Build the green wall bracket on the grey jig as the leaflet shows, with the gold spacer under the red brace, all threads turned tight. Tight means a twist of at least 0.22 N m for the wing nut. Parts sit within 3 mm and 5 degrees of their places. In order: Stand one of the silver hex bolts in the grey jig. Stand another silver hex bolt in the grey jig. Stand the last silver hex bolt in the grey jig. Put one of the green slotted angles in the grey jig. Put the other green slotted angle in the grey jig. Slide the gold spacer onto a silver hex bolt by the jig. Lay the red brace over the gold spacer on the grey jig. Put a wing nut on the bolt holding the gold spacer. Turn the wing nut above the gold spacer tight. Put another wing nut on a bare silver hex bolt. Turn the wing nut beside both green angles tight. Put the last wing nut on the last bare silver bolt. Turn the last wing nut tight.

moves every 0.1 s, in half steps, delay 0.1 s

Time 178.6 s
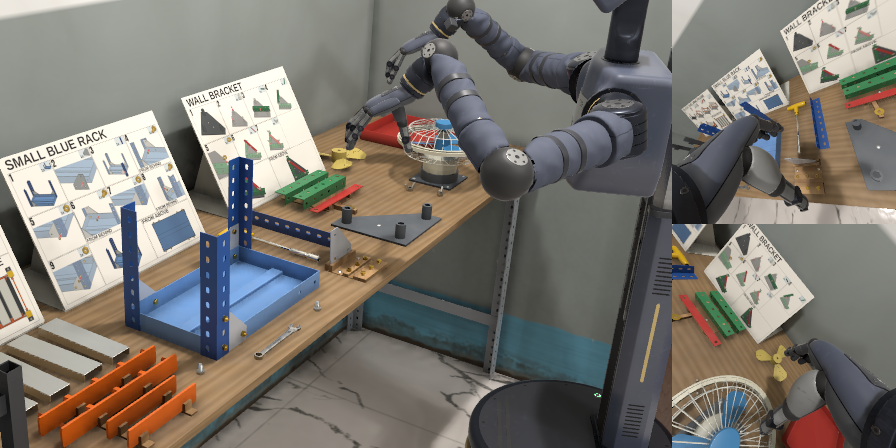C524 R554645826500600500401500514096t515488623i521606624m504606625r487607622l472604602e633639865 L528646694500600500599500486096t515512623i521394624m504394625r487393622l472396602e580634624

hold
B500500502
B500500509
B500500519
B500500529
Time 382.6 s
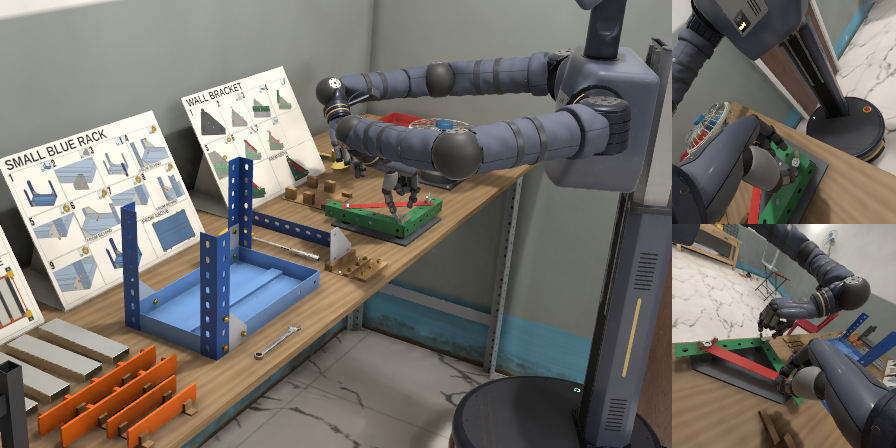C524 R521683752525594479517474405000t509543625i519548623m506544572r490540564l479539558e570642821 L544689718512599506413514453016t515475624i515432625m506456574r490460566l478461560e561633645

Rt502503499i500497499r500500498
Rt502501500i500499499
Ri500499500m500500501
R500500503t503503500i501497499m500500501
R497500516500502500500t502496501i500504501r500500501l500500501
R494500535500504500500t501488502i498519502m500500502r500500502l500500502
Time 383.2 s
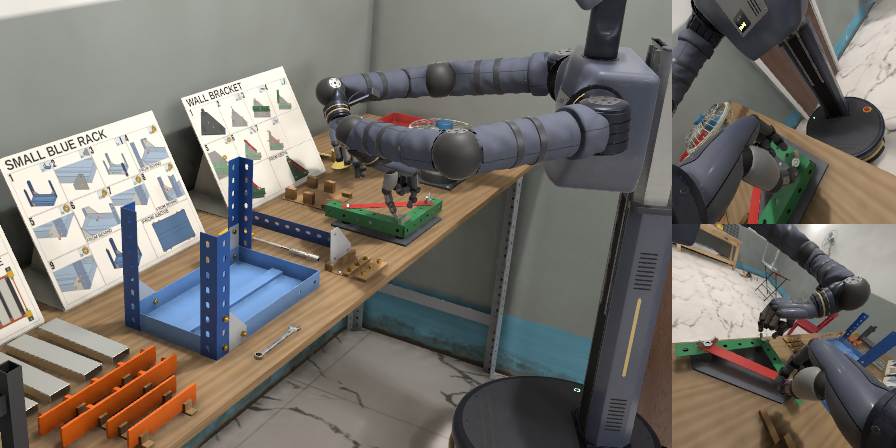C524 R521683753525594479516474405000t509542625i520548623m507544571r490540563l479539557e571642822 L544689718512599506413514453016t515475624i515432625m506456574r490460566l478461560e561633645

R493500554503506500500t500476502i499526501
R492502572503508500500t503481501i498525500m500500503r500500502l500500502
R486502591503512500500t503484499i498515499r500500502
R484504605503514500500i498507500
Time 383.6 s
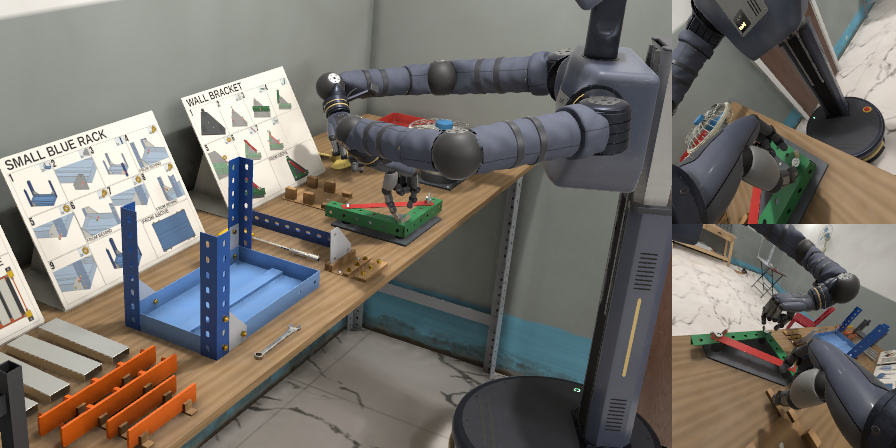C524 R519683768524595479510476404024t512521627i518576624m507544574r490540565l478539559e574642829 L544689718512599506413514453016t515475624i515432625m506456574r490460566l478461560e561633645

R484502615504516498500e523490544
R483502619506518500500t501498499i499501501e525486542
R483502622506520500500e521486537 Le500494500
R484502620506522500500t501499499
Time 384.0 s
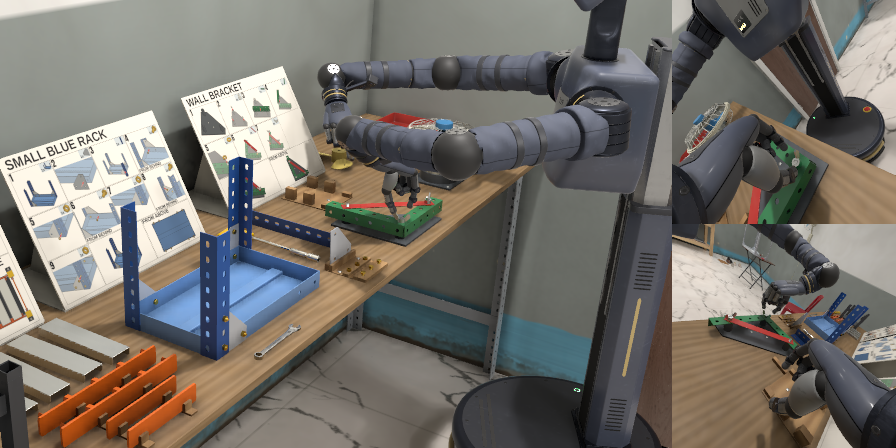C524 R515684793521595479497479402030t513516625i516578625m507544574r490540566l478539559e579640838 L544689718512599506413514453016t515475624i515432625m506456574r490460566l478461560e561633645

R487502620505522497500t501499499
R494502621505522497500
R507504621507524498500t501500499i499500500
R522504619506524500500t501500500e538490548
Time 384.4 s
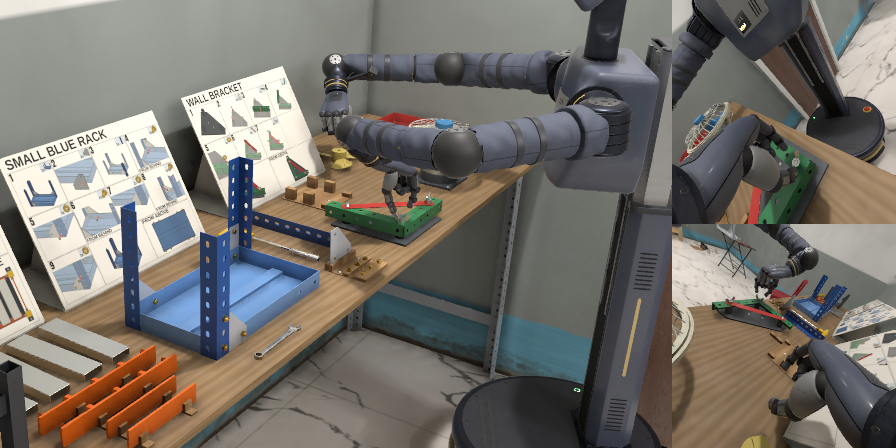C524 R514685819519596479480482404031t514515624i516578625m507544574r490540566l478539559e583639843 L544689718512599506413514453016t515475624i515432625m506456574r490460566l478461560e561632645

R540504613507524498500
R557502606505524497500
R576504593505524497500
R588504582505524497500
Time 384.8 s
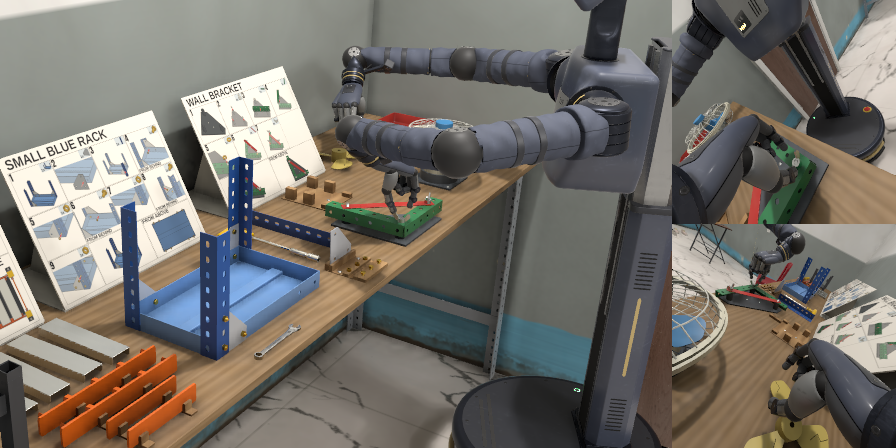C524 R525686842517596479463487408031t514515625i515578625m507544574r490540566l478539559e598638858 L544689718512599506413514453016t515475624i515432625m506456574r490460566l478461560e561632645

R599502569504522495500e620484568
R608502558504522495500
R613502549504522495500
R614504545503522497500
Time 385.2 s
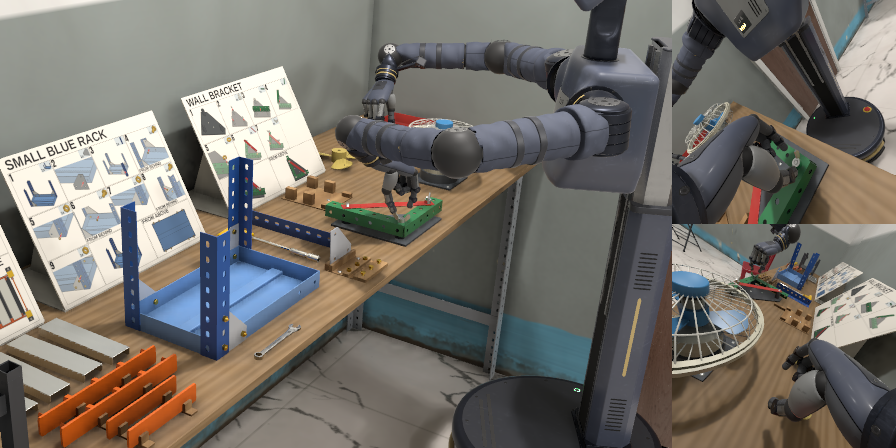C524 R547686855516597480447491415031t515515625i515578625m507544574r490540566l478539559e625634871 L544689718512599506413514453016t515475624i515432625m506456574r490460566l478461560e561633645

R614504545503522497500
R614504545503520497500
R608508542501518496500
R603512540501516496500
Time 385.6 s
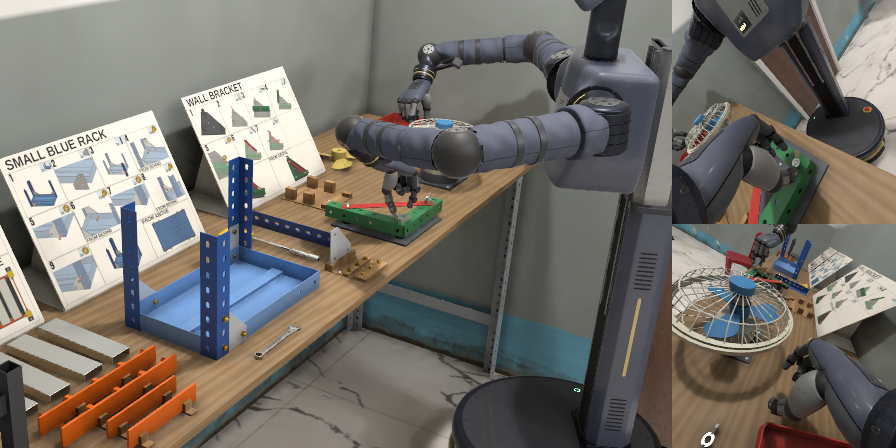C524 R569687863515597480436494423031t515515625i515578625m507544574r490540566l478539559e645628874 L544689718512599506413514453016t515475624i515432625m506456574r490460566l478461560e561633645

R591518535501512496500
R576522531503510497500
R554530523501508498500
R535534514500506497500
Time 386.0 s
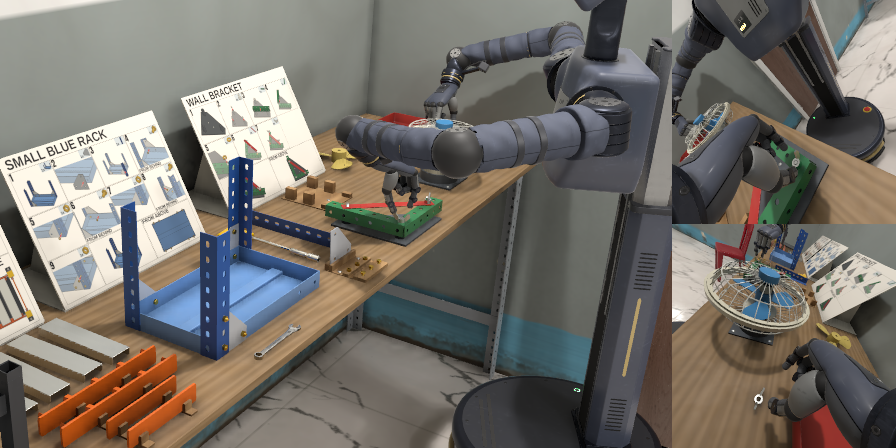C524 R588692871515597479429496430031t515515625i515578625m507544574r490540566l478539559e663620872 L544689718512599506413514453016t515475624i515432625m506456574r490460566l478461560e561633645

R518532507
R506524502
hold
hold
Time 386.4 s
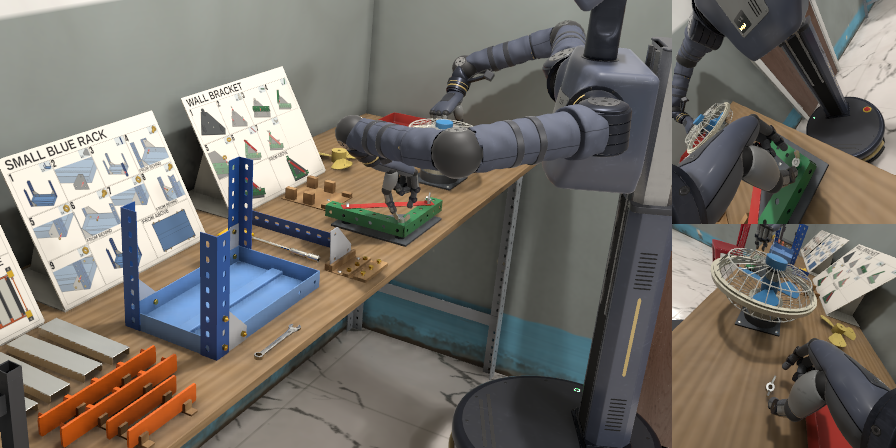C524 R590698872516596479428497431031t515515625i515578625m507544574r490540566l478539559e662620872 L544689718512599506413514453016t515475624i515432625m506456574r490460566l478461560e561632645

R500500500
hold
R500502500
R500510497
R502520494
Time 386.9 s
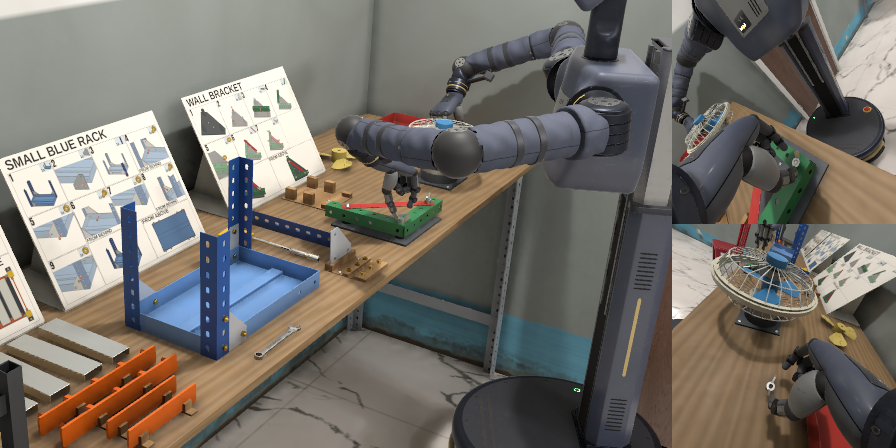C524 R590698872516596479428497431031t515515625i515578625m507544574r490540566l478539559e662621872 L544689718512599506413514453016t515475624i515432625m506456574r490460566l478461560e561632645

R504526493
R504528493
R502522494
R503516497
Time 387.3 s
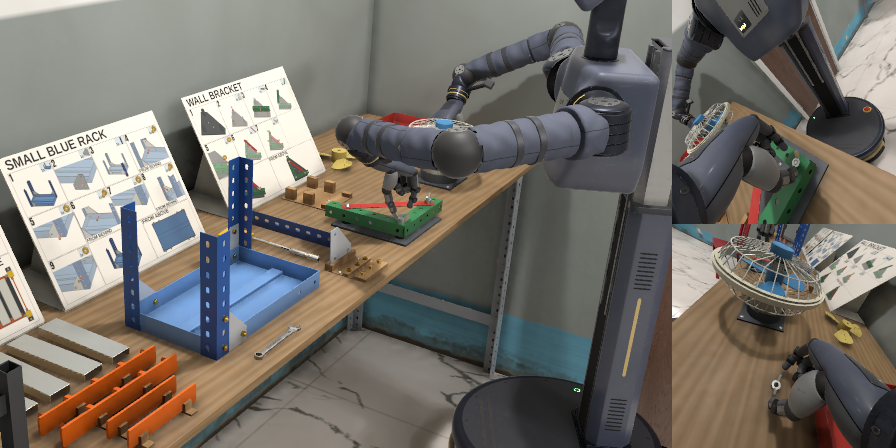C524 R591704870516596479428497431031t515515625i515578625m507544574r490540566l478539559e661621872 L544689718512599506413514453016t515475624i515432625m506456574r490460566l478461560e561632645

hold
hold
hold
Rt500505500i500492500
Ri500490500
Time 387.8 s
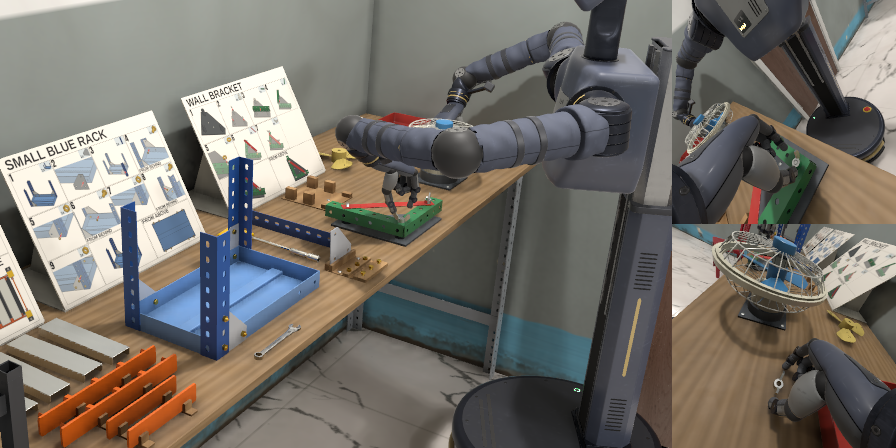C524 R591705870516596479428497431029t515516625i515577625m507544574r490540566l478539559e661621872 L544689718512599506413514453016t515475624i515432625m506456574r490460566l478461560e561632645

Rt500505500i500495500
Rt500505500i500496500
Rt500501500i500499500
Rt501505499i501494499m500500499r500500499l501500499
Rt501506499i501492499m500500497r500500497l501500497
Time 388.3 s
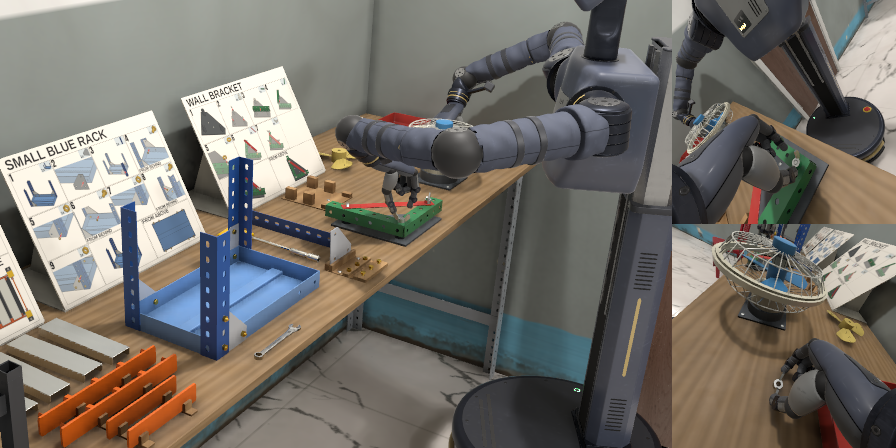C524 R591705870516596479428497431022t515520625i515571625m507544574r490540566l479539559e661621872 L544689718512599506413514453016t515475624i515432625m506456574r490460566l478461560e561632645

Rt501507499i501491499
R500496500t500507499m500500497r500500497
R500488500502502501500m500500497r500500497l500500498
R498482499m500500497l500500498e511502499
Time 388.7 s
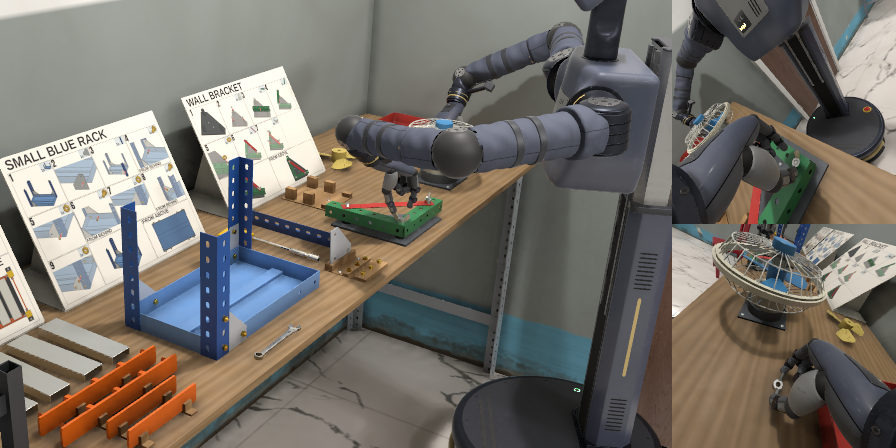C524 R591704870516597479428497431021t515521625i515569626m507544570r490540562l479539556e661621872 L544689718512599506413514453016t515475624i515432625m506456574r490460566l478461560e561632645

R498484499m500500497r500500497l500500498
R500488500m500500497l500501498
hold
Rm500501497r500501498l500501498
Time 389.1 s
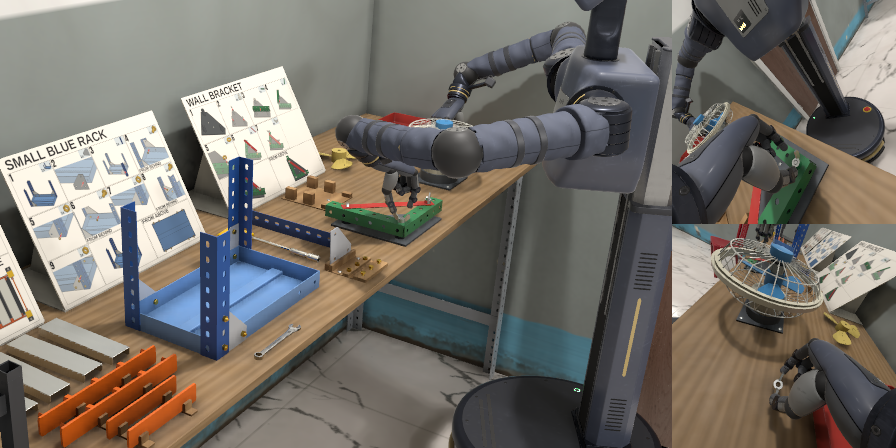C524 R591701870515597479427497431021t515521625i515569626m507544566r490540559l479540553e663621872 L544689718512599506413514453016t515475624i515432625m506456574r490460566l478461560e561632645

hold
hold
R485496493r499501499 L499492502504490498500t500494500i500503500
R466494484500498500500 L496486502507480498500
R448490474 L490486502510468495500i500503500
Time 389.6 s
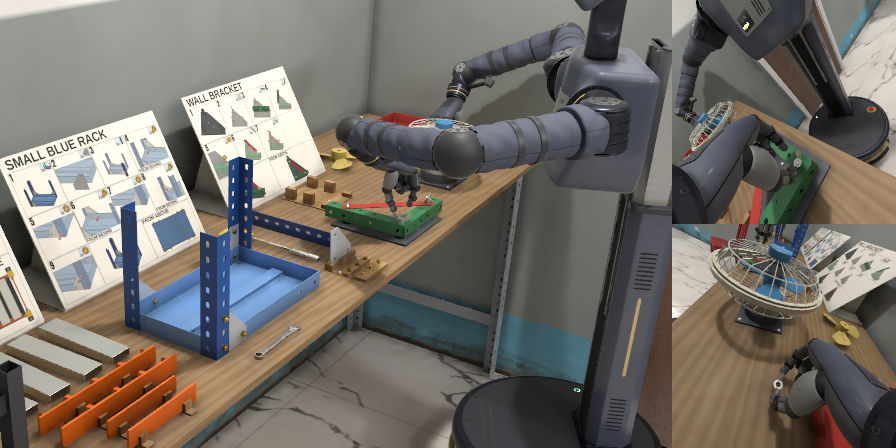C524 R588701869515597479428497431021t515521625i515569626m507545564r490541557l478541552e661622872 L544687718512599509416515448011t515471624i515434625m506456574r490460566l478461560e562633643

R435486468500498500500 L486488504512456495500t500496500i500503500
R417482461500496500500 L482490509515444495500t500496500i500503500e533510446
R403480454 L479494509520436496500t500496500i500503500e539506439
R392480451499496502500 L478498510523432498500t500496500i500504500
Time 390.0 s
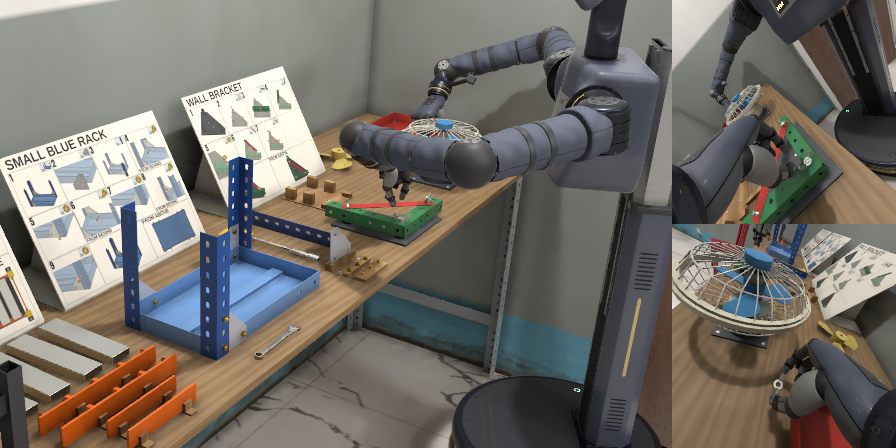C524 R571697861516597480429497429021t515521625i515569626m507545564r490542557l478541552e650627874 L540685721510596524443525422005t515466624i516437625m506456574r490460566l478461560e568634633

R391480449499496502500 L480502512523428501500t500496500
R389476448500496500500 L481504513523430504500t500496500i500504500
R389478448500494500500 L485510511520432507500t500496500i500504500
R389478448500494500500e394516476 L487516510518438507500t499496500i500504500e538496461
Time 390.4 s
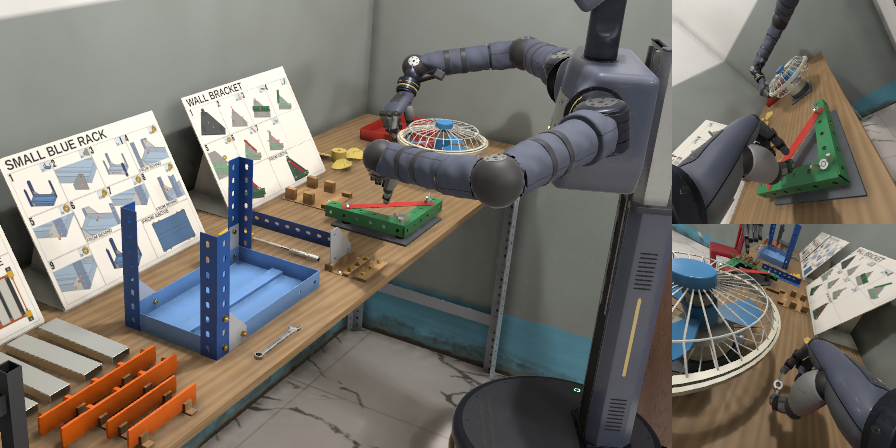C524 R547693850517596480432496427021t515521625i515569626m507545564r490542557l478541552e630634872 L535686724491591539486538409000t515462624i516442625m506456574r490460566l478461560e579638620

R391478446500494500500 L491520508515448507500t500496500i501504500
R394476439500494500500 L495522506511458509500t500496500i501504500
R399478430500494500500 L499524504509468508500i500504500
R410476421502494501500 L502522501506482505500i500504500
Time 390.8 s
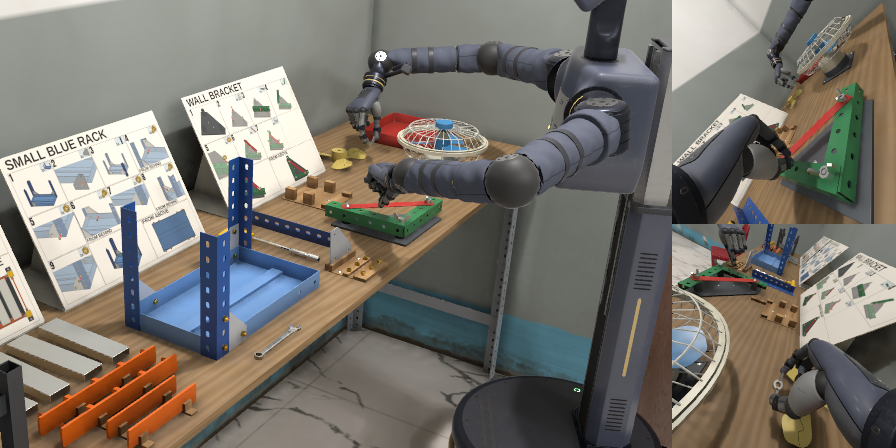C524 R525688837519596480436497424021t515521625i515569626m507545564r490542557l478541552e607636863 L533691725473587542513546412000t515458625i516445626m506456574r490460566l478461560e582634617

R422474410500494503500 L501520498t500496499i500504499m500500499
R436472399499494502500e432490453 L500512500t501491497i502508497m501500497r500500498l501500498
R451472390500494500500e443486456 Lt501494498i501505498r500500497
R468474383500494500500e456488462 Lm500500497l501500497
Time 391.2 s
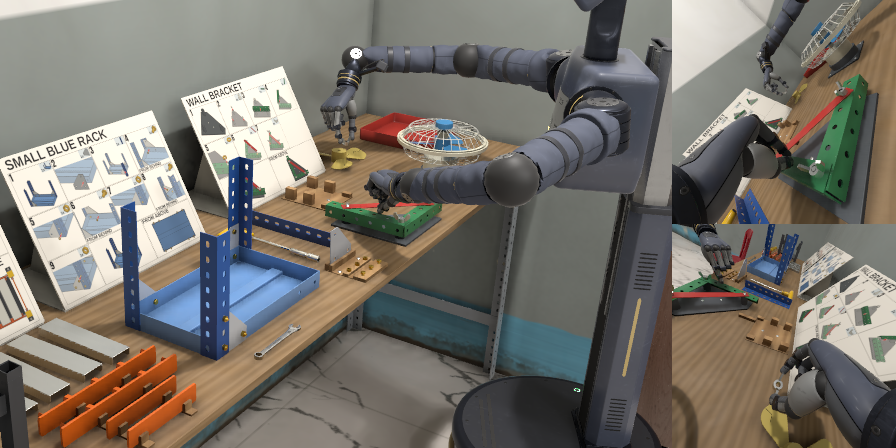C524 R510682816519596481439496421021t515521625i515569626m507545564r490542557l478541552e592635853 L533694725471586542515547413000t515457625i517447626m506456572r490460564l479461558e581634617

R482476379500494500500e469492468 Lm500500497r500500497
R495476380499496502500e474488475 Lt500495498m500500497l500500498
R505478380499496502500 Lr500499498l500499498
R510478380500494500500 Li500504499
